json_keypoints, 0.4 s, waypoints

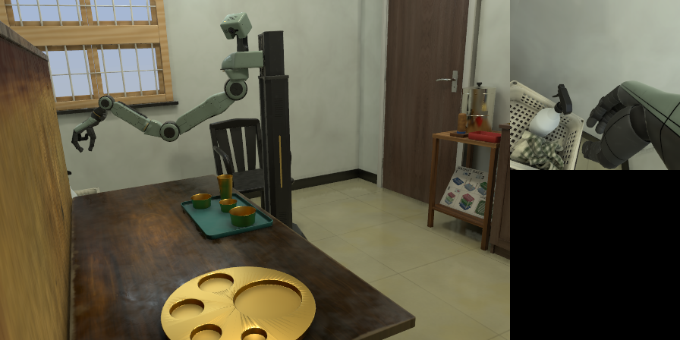R 872 -5 825, 7 -9 -99, 99 9 6, 24, tips 20 35 148, 31 77 150, 8 77 150, -13 48 79. Base. Camera 280 2086 1185, -13 -96 -25, -99 15 -5
{"arm": {"points": [863.6, 6.0, 943.8, 850.1, -7.4, 823.3, 893.5, -3.3, 825.9], "thumb": [19.9, 34.6, 148.3], "index": [30.6, 77.2, 150.1], "middle": [8.0, 77.4, 149.7], "ring": [-13.5, 48.2, 79.5]}, "base": [0.0, 0.0, 0.000]}

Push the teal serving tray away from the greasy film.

{"arm": {"points": [847.0, 152.6, 947.0, 836.5, 135.8, 826.6, 878.6, 149.1, 829.2], "thumb": [19.9, 34.7, 148.3], "index": [30.6, 77.4, 150.2], "middle": [8.1, 78.1, 149.7], "ring": [-13.5, 48.3, 79.6]}}
